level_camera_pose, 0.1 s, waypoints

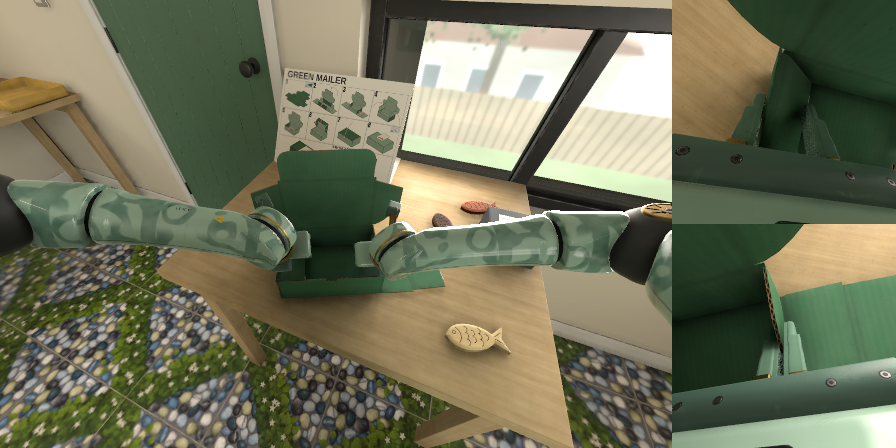R 91 482 371, -3 81 59, 100 -1 7, 2. L -104 459 358, 0 85 53, 100 -5 8, 40. Base. Head 0 46. Camera 505, 0 72 70, 100 0 0
R523620343497581559600499507002 L474615339500585553600495508040 B500500500 E500500

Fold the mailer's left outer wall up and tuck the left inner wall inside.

R523622343497581559600499507000 L473617340492583555600505508038 E499501
